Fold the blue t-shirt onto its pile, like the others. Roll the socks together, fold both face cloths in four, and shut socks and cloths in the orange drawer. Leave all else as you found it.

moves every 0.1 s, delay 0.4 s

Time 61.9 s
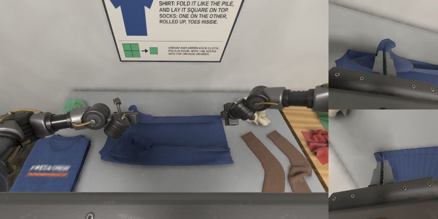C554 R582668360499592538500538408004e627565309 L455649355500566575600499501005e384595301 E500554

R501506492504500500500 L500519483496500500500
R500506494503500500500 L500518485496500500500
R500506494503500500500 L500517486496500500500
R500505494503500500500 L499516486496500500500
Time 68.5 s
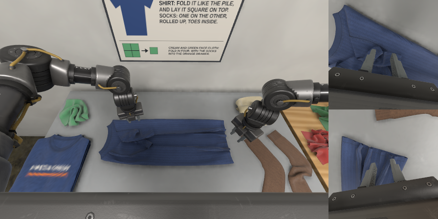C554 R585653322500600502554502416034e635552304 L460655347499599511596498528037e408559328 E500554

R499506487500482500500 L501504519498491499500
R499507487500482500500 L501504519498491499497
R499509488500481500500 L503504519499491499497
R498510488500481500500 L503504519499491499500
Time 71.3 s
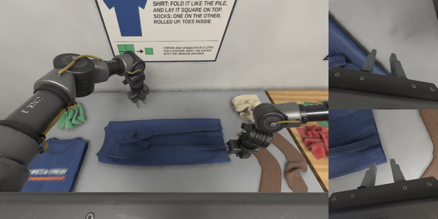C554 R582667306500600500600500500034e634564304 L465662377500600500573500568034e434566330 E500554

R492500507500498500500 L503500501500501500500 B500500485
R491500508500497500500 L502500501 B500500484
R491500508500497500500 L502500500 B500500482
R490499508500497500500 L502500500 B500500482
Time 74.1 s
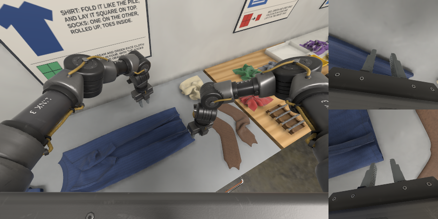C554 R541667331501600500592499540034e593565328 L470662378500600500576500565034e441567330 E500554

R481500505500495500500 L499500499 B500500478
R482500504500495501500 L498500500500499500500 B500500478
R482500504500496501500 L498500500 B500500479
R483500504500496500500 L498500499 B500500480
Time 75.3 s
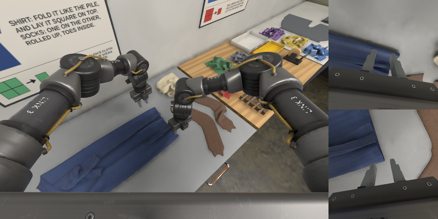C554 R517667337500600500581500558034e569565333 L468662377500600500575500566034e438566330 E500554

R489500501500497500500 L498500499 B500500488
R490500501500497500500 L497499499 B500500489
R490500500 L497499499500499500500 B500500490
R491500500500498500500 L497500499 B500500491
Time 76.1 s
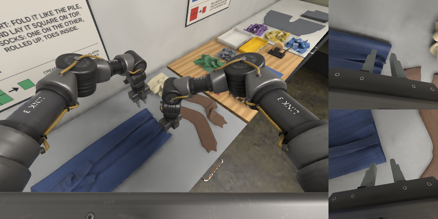C554 R506667338500600500576500565034e558566332 L466662377500600500574500567034e435566330 E500554

R495500499500498500500 L497500499 B500500497
R496500500 L496500499
R497500500 L496499499500499500500
R498500500 L497499499
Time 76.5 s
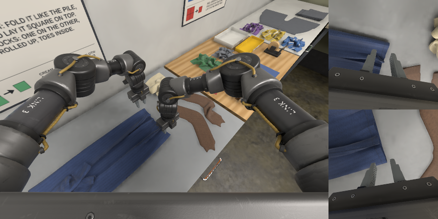C554 R503667338501600500574500567034e555566332 L465662377500600500573500568034e434566330 E500554

R498500500 L498500499
hold
hold
R499506498 L501510499
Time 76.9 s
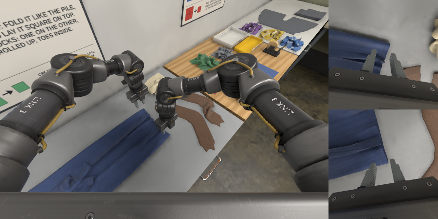C554 R501667338501600500573500568034e553566332 L463662376500600500573500569034e433566330 E500554

R499513496 L502520499500501500500
R498516495500499500500 L502524499
R498515496 L502523500500501500500
R498515496500499501500 L502523499
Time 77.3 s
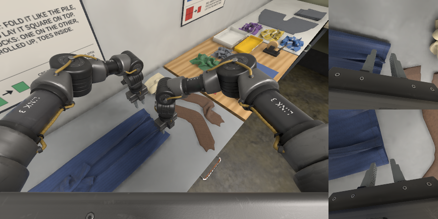C554 R501667338501600500573500568034e552566331 L463662376500600500573500569034e432566330 E500554

R499514496 L503521499501501500500
R500509497 L502513499
hold
hold
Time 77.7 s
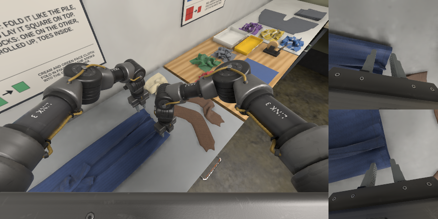C554 R500674336500600500572500569034e551570330 L464673376500600499574500568034e437573329 E500554

hold
hold
hold
L501500501
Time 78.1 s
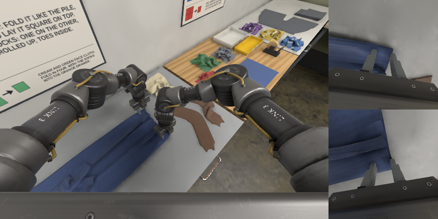C554 R500677335500600500572500569034e550573329 L464677375500600500574500567034e440577327 E500554

hold
hold
hold
hold
R500502500 L500501500
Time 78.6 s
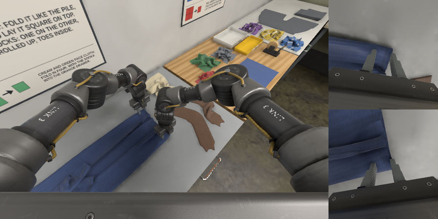C554 R500677335500600500572500569034e551573329 L464677376500600500574500567034e441577327 E500554

R500503500 L500503500
R500503499 L500503500
R500502500 L500503500
R500502500 L500503500
R500503500 L500503500
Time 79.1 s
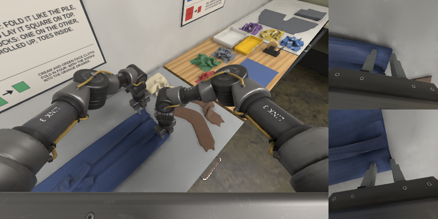C554 R500678336500600500572500569034e551574329 L464678376500600500574500567034e441577327 E500554

R500503500 L500503500
R500502500 L500503500
R500503500 L500503500
hold
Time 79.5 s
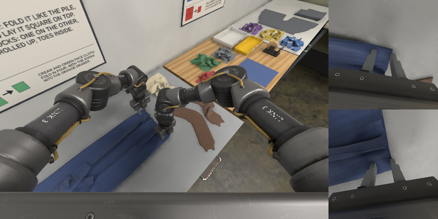C554 R500679335500600500572500569034e550574329 L464679376500600500574500567034e443579327 E500554

hold
L500503500
hold
hold
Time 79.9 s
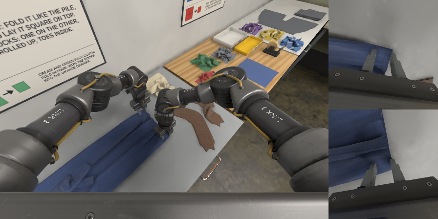C554 R500679336500600500572500569034e550575329 L464679376500600501574499567034e444579327 E500554

R500502499500500500495 L499503499499500500494
R499502498 L498503498
R498503498500500500490 L498503498500500501490
R497503498 L497503497
R497502498500500500493 L497504497500500500493
R497502497 L496503497
R497503498499500500494 L496503497499500500493
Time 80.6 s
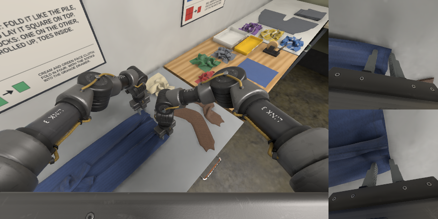C554 R499679335500600500572500569025e550575329 L464679376500600500574500567025e443579327 E500554

R497503498 L497504497
R497502498500500500494 L497503497500500500494
R496502497500499500494 L496503496500500500494
R497502498 L496504497499500500495
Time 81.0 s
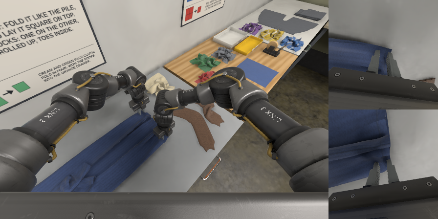C554 R499679335500600501572500569018e549575329 L463679375500600501574500567018e440579327 E500554

R498503499500500500495 L497503498
R499503499
hold
R499502500
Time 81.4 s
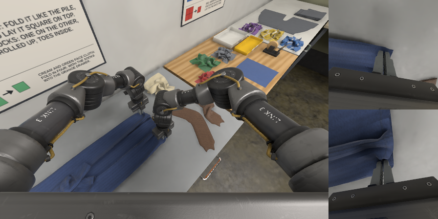C554 R498679333500600500572500570005e548576329 L462679374500600501574500567002e437578327 E500554

hold
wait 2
R500492501499500500510 L499493500500500500510
R501484501499501499500 L500485500500499500500
R501485501500507499500 L501486501500493500500
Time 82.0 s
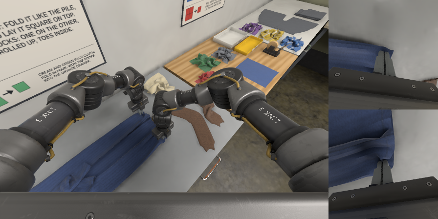C554 R497679333500600500572500570002e548576328 L462679374500600500574500567002e437578328 E500554

R501492500500514500504 L502492500500487500508
R503495501500517500500 L501495501500484500500
R503497501500517500503 L501496502500483500504
R502498502500517500500 L501497502500483500500
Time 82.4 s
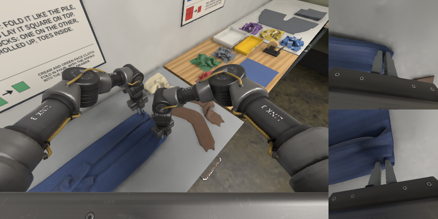C554 R498675333500600500573500568012e549573329 L462675373500600500573500568012e434576328 E500554

R502498501500516500504 L501498501499483500504
R502498501500516500500 L501498502500483500500
R502498501500516500504 L501498502500484500503
R503499501500517500500 L501499502500484500500
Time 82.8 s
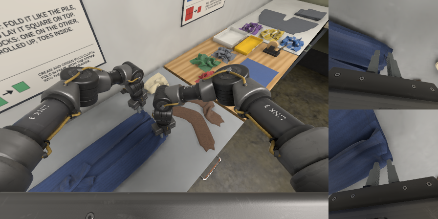C554 R498673334500600500586500550019e551573329 L462673374500600500557500582019e434575328 E500554

R502499501500517500503 L501499502500483500504
R502499501500517500500 L501499501500483500500
R501500501500516500500 L501500501500484500500
R501500501500516500500 L501500500500483500500
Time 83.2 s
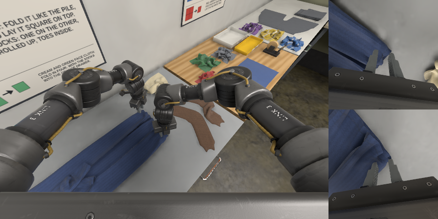C554 R499672334500600500597500524027e553575329 L463672375500600500531500595026e435576328 E500554

R501500501500517500504 L501500500500483500504
R501500501500517500500 L500501501500482500500
R501501501500517500500 L501501501500482500500
R502501501500517500500 L500500501500483501500
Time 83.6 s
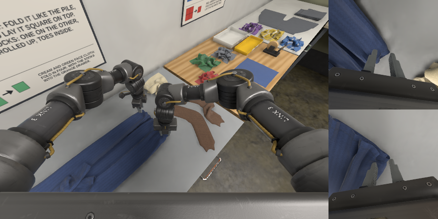C554 R500672335500600500600500499030e554577329 L463672376500600500506500600030e437577327 E500554

R501501500500517500504 L501500500500483500504
R501501500500517500500e499497501 L501501500500482500500
R501501501500517500500e499494502 L500501500500482500500
R500501501500517500500 L501501500500482500500
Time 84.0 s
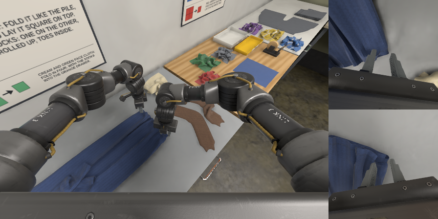C554 R500672335500600500597500476034e556579328 L463672376500600500482500598034e438579327 E500554

R501502500500517500504 L500502500500483500504
R501502500500517500500 L501502500500483500500
R501502501500515500500 L500502501500483500500
R500501500500509500500 L500501500500490500500
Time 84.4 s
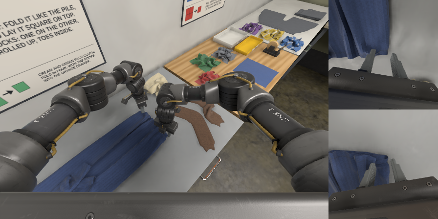C554 R501673335500600500587500451038e556578328 L464673376500600500456500590038e439580327 E500554

L500501500500497500500
L500500500
hold
R499501500 L500500499
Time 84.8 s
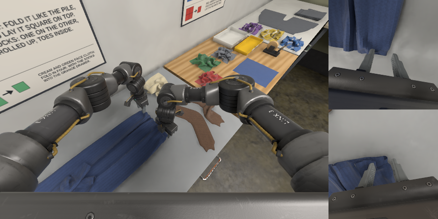C554 R501673336500600500571500430042e556581328 L464674377500600500432500574042e441581326 E500554

R497505498501500501500 L498504498499500499500
R495509496503500502500 L495508496498500498500
R493510496504500503500 L494510495498500498500
R494509497503500503500 L494509496499500498500
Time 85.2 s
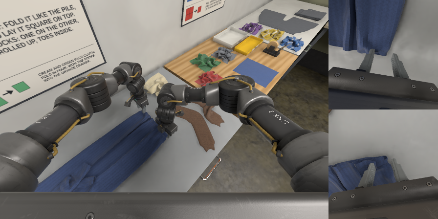C554 R501673336500600500571500429042e557581328 L464674376500600500432500573042e441581326 E500554

R496506498502500502500
hold
R500500500 L500500500
hold
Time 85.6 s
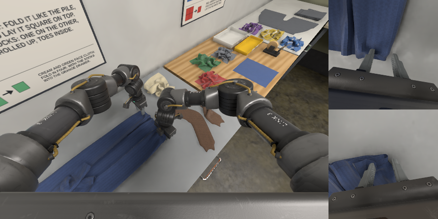C554 R499677334496600504571505429042e557584327 L462677375503600497432504573042e441582325 E500554

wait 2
R500500500 L500501500499500500500
R500502500 L500502499
R500503500 L501502500
R500503500 L500503500
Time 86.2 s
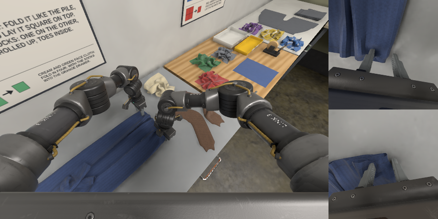C554 R498678334495600505571507430042e557585326 L461678375503600497432504573042e440583325 E500554

R500503500 L500503500
R500503500 L499504499
R500503500 L500504500
L500504500
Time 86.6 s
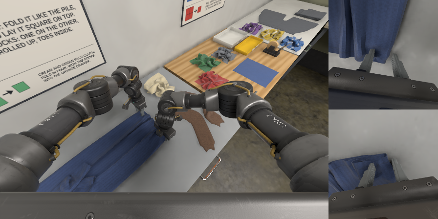C554 R498679334495600505571507429042e557585326 L461679374504600496432505573042e443583325 E500554

R500503500 L500504500
hold
hold
hold
